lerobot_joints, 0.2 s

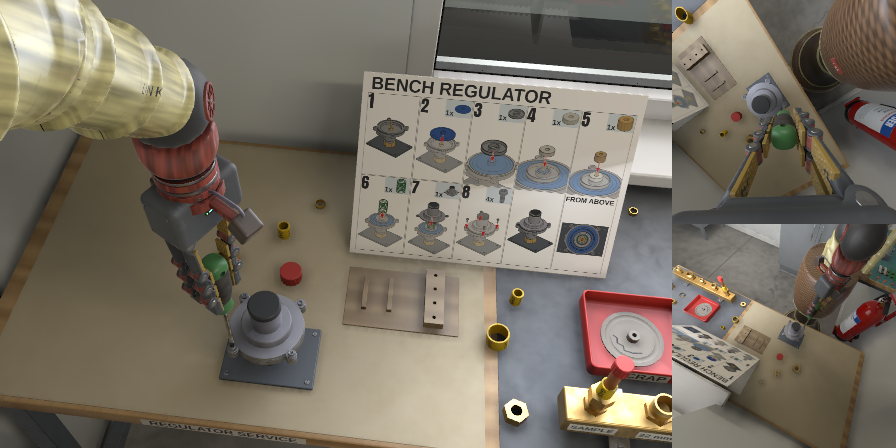R joints 0 -12 32 118 -3 44 -53, 404 -12 257, -3 -4 -100, -83 56 0, 30. Torso joints 249. Camera -37 -179 950, 61 4 -79, 7 -100 1
{"j1.pos": 0.2, "j2.pos": -11.6, "j3.pos": 31.7, "j4.pos": 117.8, "j5.pos": -3.5, "j6.pos": 43.7, "j7.pos": -53.4, "grip.pos": 23, "t1.pos": 249.5}

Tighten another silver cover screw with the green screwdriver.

{"j1.pos": -0.2, "j2.pos": -12.6, "j3.pos": 31.9, "j4.pos": 119.2, "j5.pos": -4.5, "j6.pos": 41.1, "j7.pos": -83.6, "grip.pos": 16, "t1.pos": 249.5}
